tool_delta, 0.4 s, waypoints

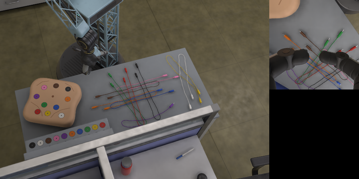R -153 1553 980, 2 100 3, 44 -4 90, 16, tips 0 -20 158, 30 125 157, 0 19 160, -30 125 157. Base. Camera 1811, 5 88 48, 100 -6 0

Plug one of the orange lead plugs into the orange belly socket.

R501496601500500500501t500500500i500500500m500500500r500500500 B500500500
